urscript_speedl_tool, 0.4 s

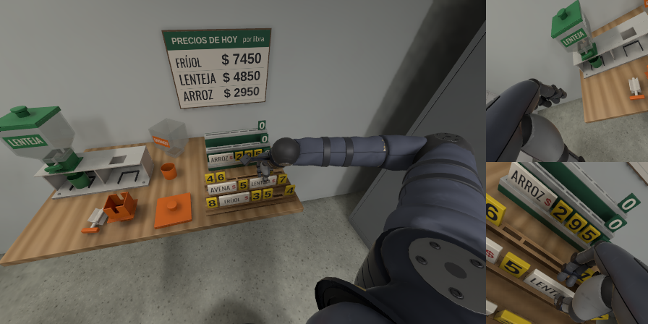R 75 478 466, 0 100 0, -20 0 98, 17, tips 15 31 124, 24 63 126, 6 63 126, -10 41 66, -21 39 59. L -533 200 119, 0 100 0, 51 0 -86, 96, tips 15 12 123, 21 -106 124, 4 -106 125, -13 -107 122, -28 -104 102. Base. Head -31 41. Camera 1346, 0 65 76, 100 0 0

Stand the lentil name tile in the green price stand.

speedl(in_tool([0.001, -0.002, 0.010, 0.00, 0.00, 0.00]), a=5) # right
rq_move(209) # right
set_thumb([0.000, 0.000, 0.000]) # right
set_index([0.000, 0.000, 0.000]) # right
set_middle([0.000, 0.000, 0.000]) # right
set_ring([0.000, 0.000, 0.000]) # right
set_little([0.000, 0.000, 0.000]) # right
speedl(in_tool([0.000, 0.000, 0.000, 0.00, 0.00, 0.00]), a=5) # left
rq_move(0) # left
set_thumb([0.000, 0.000, 0.000]) # left
set_index([0.000, 0.000, 0.000]) # left
set_middle([0.000, 0.000, 0.000]) # left
set_ring([0.000, 0.000, 0.000]) # left
set_little([0.000, 0.000, 0.000]) # left
set_base([0.000, 0.000, 0.000])
set_head([0.00, 0.00])
